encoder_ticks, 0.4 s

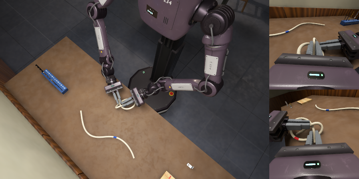R joints 29 31 -89 69 12 22 -131, 454 12 874, 42 84 -33, 87 -48 -13, 8. L joints 19 32 -94 80 51 -9 -133, 451 53 895, 87 -40 -30, -42 -91 0, 8. Torso joints 925. Base. Camera 651 310 1943, -28 -24 -93, -66 75 1
2376,2404,1041,2827,2182,2299,556,8,2263,2416,982,2954,2625,1948,530,8,925,0,0,2048

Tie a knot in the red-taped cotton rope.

2376,2403,1038,2825,2175,2296,557,0,2348,2501,931,2970,2485,2097,573,0,925,0,0,2048
